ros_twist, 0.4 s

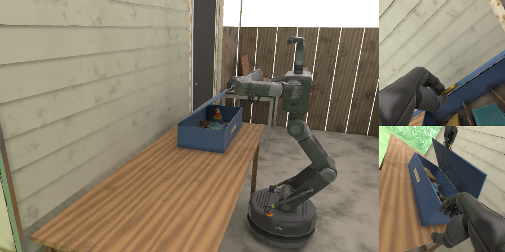R 328 -338 972, 21 31 -93, 53 76 38, 48, tips 15 15 125, 21 78 126, 4 79 126, -12 79 122, -27 82 109. L 452 59 1148, 50 1 -87, -87 0 -50, 0, tips 16 -42 123, 20 -51 124, 4 -49 123, -12 -51 122, -28 -54 110. Base. Camera -21 2176 1572, 33 -89 -31, -94 -35 1

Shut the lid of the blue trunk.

right_twist: {linear: {x: 0.000, y: 0.000, z: 0.000}, angular: {x: 0.00, y: 0.00, z: 0.00}}
right_gripper: {position: 0.048}
right_thumb: {thumb_x: 0.000, thumb_y: 0.000, thumb_z: 0.000}
right_index: {index_x: 0.000, index_y: 0.000, index_z: 0.000}
right_middle: {middle_x: 0.000, middle_y: 0.000, middle_z: 0.000}
right_ring: {ring_x: 0.000, ring_y: 0.000, ring_z: 0.000}
right_little: {little_x: 0.000, little_y: 0.000, little_z: 0.000}
left_twist: {linear: {x: -0.060, y: -0.001, z: -0.096}, angular: {x: 0.00, y: 0.10, z: -0.01}}
left_gripper: {position: 0.000}
left_thumb: {thumb_x: 0.000, thumb_y: 0.000, thumb_z: 0.000}
left_index: {index_x: 0.000, index_y: 0.000, index_z: 0.000}
left_middle: {middle_x: 0.000, middle_y: 0.000, middle_z: 0.000}
left_ring: {ring_x: 0.000, ring_y: 0.000, ring_z: 0.000}
left_little: {little_x: 0.000, little_y: 0.000, little_z: 0.000}
cmd_vel: {linear: {x: 0.000, y: 0.000}, angular: {z: 0.000}}
